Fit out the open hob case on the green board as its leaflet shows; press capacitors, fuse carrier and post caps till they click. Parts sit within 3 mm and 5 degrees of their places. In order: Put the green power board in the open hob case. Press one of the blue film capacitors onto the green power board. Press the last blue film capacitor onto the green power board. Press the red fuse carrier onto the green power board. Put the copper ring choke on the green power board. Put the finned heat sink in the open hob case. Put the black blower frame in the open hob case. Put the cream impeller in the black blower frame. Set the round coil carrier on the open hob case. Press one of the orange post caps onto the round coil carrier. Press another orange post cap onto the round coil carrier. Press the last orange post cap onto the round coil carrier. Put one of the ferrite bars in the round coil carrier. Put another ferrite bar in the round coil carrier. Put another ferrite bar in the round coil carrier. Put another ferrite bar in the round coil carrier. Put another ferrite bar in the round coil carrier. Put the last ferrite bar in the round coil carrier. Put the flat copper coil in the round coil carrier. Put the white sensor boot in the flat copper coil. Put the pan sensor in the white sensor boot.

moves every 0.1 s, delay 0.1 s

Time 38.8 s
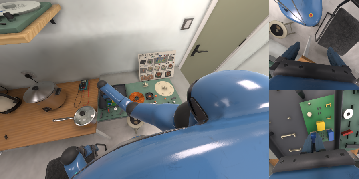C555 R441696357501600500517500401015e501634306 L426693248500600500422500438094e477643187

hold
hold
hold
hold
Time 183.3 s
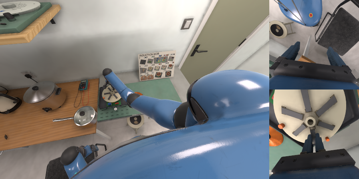C555 R452684385504599512406500533014e502627318 L426693248500600500422500438094e477643188

R501507500
R500506499
R500505499
R500503500
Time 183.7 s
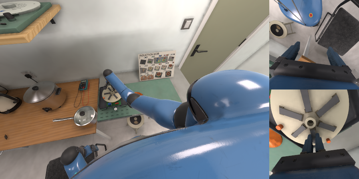C555 R452687385504599511406500533014e502627318 L426693248500600500422500438094e477643187

R500504500
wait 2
R499503500
R499502500
R498502500
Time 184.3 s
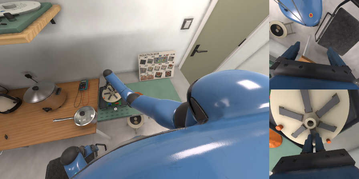C555 R452687385504599511406500533014e502627319 L426693248500600500422500438094e477643188

hold
hold
R499498499
hold
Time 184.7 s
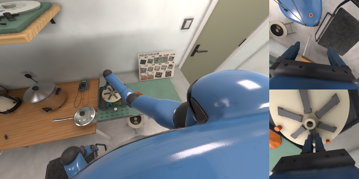C555 R452687385504599511406500533014e502627318 L426693248500600500422500438094e477643187

hold
R500501500
R501502500
hold
hold
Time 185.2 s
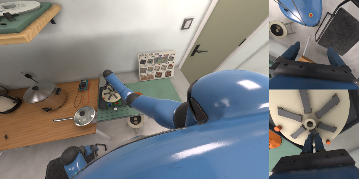C555 R452688385504599512406500533014e502627318 L426693248500600500422500438094e477643188

R501500500
R501500500500500500515
hold
hold
hold
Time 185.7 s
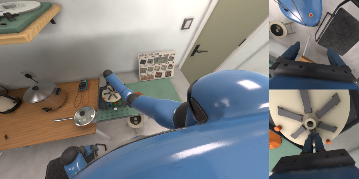C555 R452688385504599511406500533014e502627318 L426693248500600500422500438094e477643188

hold
hold
hold
hold
R500495500
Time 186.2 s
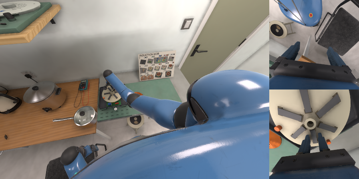C555 R452688385504599511406500533029e502627318 L426693248500600500422500438094e477643187

R502489499
R511484496
R522483491499500501531
R535489486498500501500
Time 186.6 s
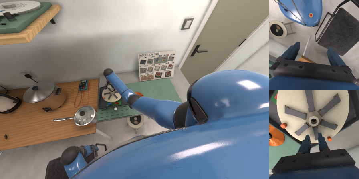C555 R455683384504599511406500533029e504629317 L426693248500600500422500438094e477643187

R544497483497500501500
R547502481
R548504481498501501500
R548505481497501501500
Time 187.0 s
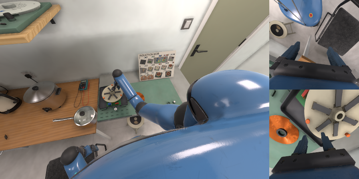C555 R474681376502600509406499533055e516640309 L426693248500600500422500438094e477643188

R548505481497500501500
R548505481498500501500
R546506481498500501500
R541508483497500500500
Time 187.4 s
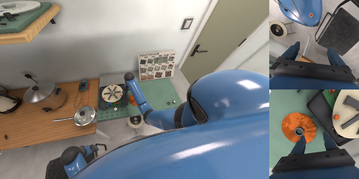C555 R495683368499600506406498534060e529648299 L426693248500600500422500438094e477643188

R534510486496500500500
R521511491497500499500
R510510495497500499500
R504506499
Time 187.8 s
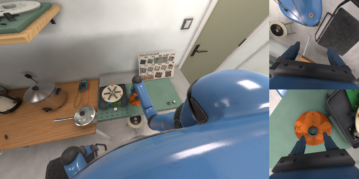C555 R507688363499600501406499533060e536651291 L426693248500600500422500438094e477643188

R501502500
hold
hold
R500505500
R500511500
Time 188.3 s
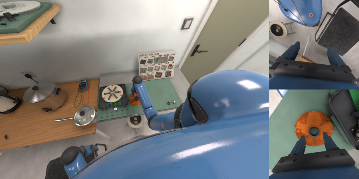C555 R508689363500600500406500534060e536651291 L426693248500600500422500438094e477643188

R499518499
R499522499
R500518499
R500511500
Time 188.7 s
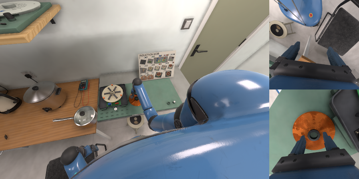C555 R507696363500600500406500534060e537652290 L426693248500600500422500438094e477643187

R500505500
hold
hold
R500500500500500500460
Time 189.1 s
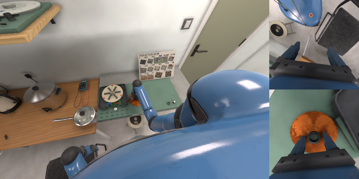C555 R507699362500600500406500534060e537652289 L426693248500600500422500438094e477643188

R500500500500500500460
R500500500500500500460
hold
R500499500500500500460
R500499500500500500490
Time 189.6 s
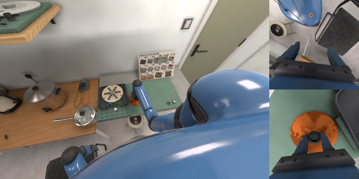C555 R507699362500600500406500533044e537652289 L426693248500600500422500438094e477643187

R500499500500500500490
R500499500500500500490
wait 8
R500493500
R500486500501500500500
R498475501503500501500
R493467502504500502490
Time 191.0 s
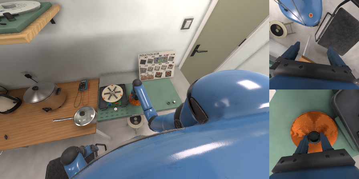C555 R507697362500600500406500534042e537652289 L426693248500600500422500438094e477643187

R483461503504500502490
R471463505504500501490
R460473507
R453483508499500500500
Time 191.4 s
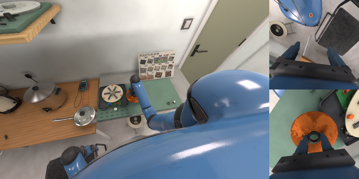C555 R500681364497600507406495534042e534651293 L426693248500600500422500438094e477643188

R451489508498500500500
R450492508498500500500
R450492507498500499500
R450491507498500499500
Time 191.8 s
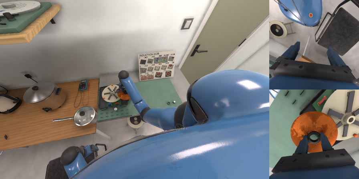C555 R479676367498600504406497534042e522645303 L426693248500600500422500438094e477643187

R450492508498500500500
R451495508498500500500
R458501506498500500500
R467507505
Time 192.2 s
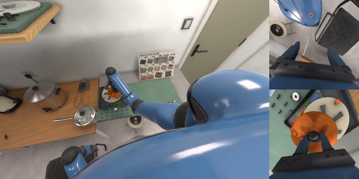C555 R457674371500600501406500534042e508635312 L426693248500600500422500438094e477643187

R481511503
R494510501
R501506500
hold
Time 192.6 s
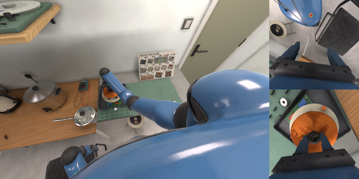C555 R447678372500600500406500534042e502629315 L426693248500600500422500438094e477643187

R501500500499500500500
R500499500
hold
R500499499
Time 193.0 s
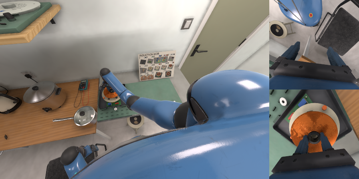C555 R447679372500600499406500534042e502629315 L426693248500600500422500438094e477643187

R500501499
R500503499
R500504500
R500505500
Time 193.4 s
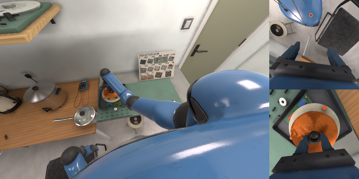C555 R447680372500600499406500534042e502629315 L426693248500600500422500438094e477643187

R500504500
R500502499
R500500500
hold
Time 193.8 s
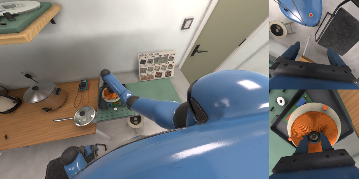C555 R447682372500600499406500534042e502629315 L426693248500600500422500438094e477643187

hold
hold
R500502499
R500505499
R500505499
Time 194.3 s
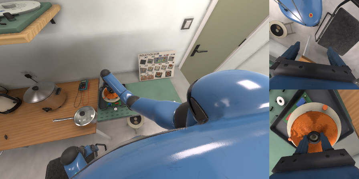C555 R447683372500600499406500534042e502629315 L426693248500600500422500438094e477643187

R500505500500500500518
hold
R501500500
hold
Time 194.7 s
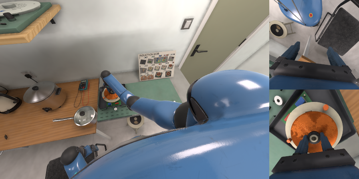C555 R447685372500600499406500534042e502630315 L426693248500600500422500438094e477643188

hold
hold
hold
hold
R500495500
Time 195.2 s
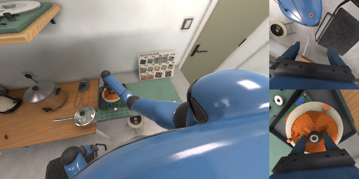C555 R447685372500600499406500534060e502630315 L426693248500600500422500438094e477643188

R500489498
R502483492501497500500
R505482483501493500480
R508490471500489500500
